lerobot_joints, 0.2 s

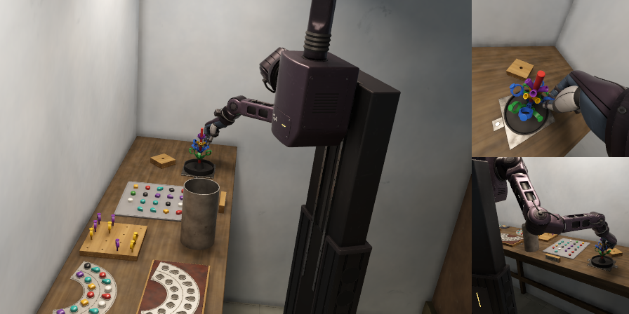R joints -42 25 60 92 51 -52 27, 137 -585 958, 27 19 -94, 32 -94 -10, 0, tips 12 36 105, 14 45 105, 5 37 58, -8 34 51, -18 34 46. Torso joints 861. Base. Camera 683 1199 1740, -32 -86 -41, -95 31 10
{"j1.pos": -42.5, "j2.pos": 25.1, "j3.pos": 59.8, "j4.pos": 92.3, "j5.pos": 50.7, "j6.pos": -52.3, "j7.pos": 27.4, "grip.pos": 0, "thumb_x.pos": 12.3, "thumb_y.pos": 35.6, "thumb_z.pos": 104.9, "index_x.pos": 13.7, "index_y.pos": 44.9, "index_z.pos": 105.4, "middle_x.pos": 4.9, "middle_y.pos": 36.9, "middle_z.pos": 57.5, "ring_x.pos": -8.4, "ring_y.pos": 34.4, "ring_z.pos": 50.9, "little_x.pos": -18.2, "little_y.pos": 33.9, "little_z.pos": 46.2, "t1.pos": 860.9, "forward.pos": 0.0, "left.pos": 0.0, "turn_left.pos": 0.0}

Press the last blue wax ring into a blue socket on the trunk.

{"j1.pos": -42.4, "j2.pos": 25.1, "j3.pos": 59.7, "j4.pos": 92.2, "j5.pos": 50.7, "j6.pos": -52.2, "j7.pos": 27.4, "grip.pos": 0, "thumb_x.pos": 12.4, "thumb_y.pos": 32.0, "thumb_z.pos": 104.9, "index_x.pos": 13.2, "index_y.pos": 47.9, "index_z.pos": 105.4, "middle_x.pos": 4.8, "middle_y.pos": 36.9, "middle_z.pos": 58.2, "ring_x.pos": -8.5, "ring_y.pos": 34.6, "ring_z.pos": 50.7, "little_x.pos": -17.9, "little_y.pos": 33.9, "little_z.pos": 46.5, "t1.pos": 860.8, "forward.pos": -0.2, "left.pos": -0.1, "turn_left.pos": 0.0}
